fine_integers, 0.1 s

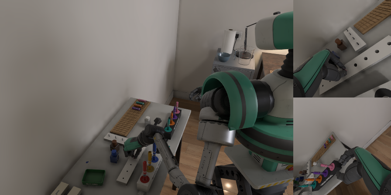R 584 25 104, -45 84 -30, 86 32 -40, 27, tips 15 26 124, 24 68 125, 6 67 125, -10 40 66, -22 39 60. L 277 451 36, 0 -1 -100, -57 -82 0, 0, tips 15 -38 125, 16 -54 126, 7 -44 70, -10 -40 62, -22 -39 57. Base. Camera -469 573 840, 82 -20 -54, -24 -97 0
58400,2488,10429,-13021,-13775,-4401,2672,1466,2577,12395,2381,6782,12511,596,6716,12534,-957,4000,6632,-2161,3932,5951,27694,45149,3632,29918,-9389,72,0,1505,-3843,12490,1628,-5432,12639,662,-4377,6997,-991,-4022,6208,-2166,-3930,5668,0,0,0

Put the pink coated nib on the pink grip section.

58405,2477,10426,-13021,-13775,-4402,2696,1474,2503,12376,2381,6822,12502,594,6713,12537,-959,4003,6600,-2151,3954,5933,27705,45154,3300,29917,-9387,70,0,1584,-4387,12345,1708,-4876,12518,660,-4377,6985,-996,-4032,6181,-2138,-3931,5668,30,10,4
